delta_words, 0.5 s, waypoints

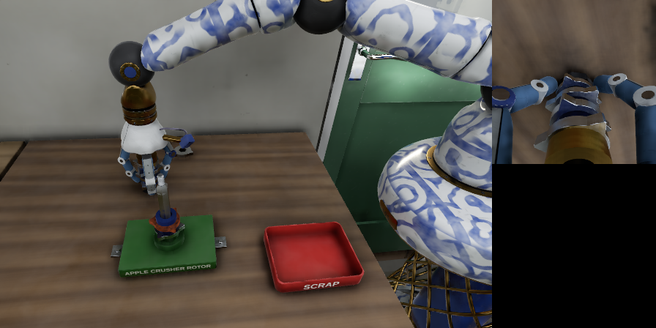R -182 450 520, -1 100 -1, -67 -1 -74, 45, tips 0 -29 147, 28 16 146, -25 15 146. Base. Camera 478, 3 61 79, 100 -6 0

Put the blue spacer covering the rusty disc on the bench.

R right 1 up 24 tipaway 0 open 4t500497500i500499500m498501500 B500500500
